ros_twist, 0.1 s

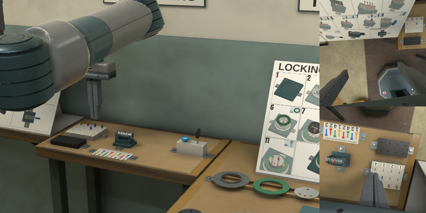R 725 -31 74, 0 0 -100, 9 100 0, 1. L 613 272 306, 0 0 -100, 0 -100 0, 128. Camera -634 -754 590, 89 34 -31, 35 -94 -2

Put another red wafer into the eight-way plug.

right_twist: {linear: {x: -0.057, y: -0.191, z: 0.005}, angular: {x: 0.00, y: 0.00, z: 0.00}}
right_gripper: {position: 0.000}
left_twist: {linear: {x: 0.000, y: 0.000, z: 0.000}, angular: {x: 0.00, y: 0.00, z: 0.00}}
left_gripper: {position: 0.128}
